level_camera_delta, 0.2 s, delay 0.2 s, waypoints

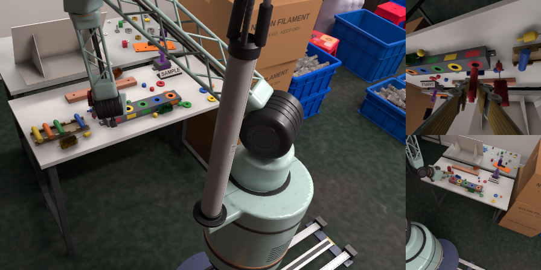R -273 981 1249, -14 59 79, -98 -1 -17, 20. Base. Camera 1858, 8 67 74, 99 -11 0

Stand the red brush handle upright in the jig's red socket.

R499503500500500500494 B500500500
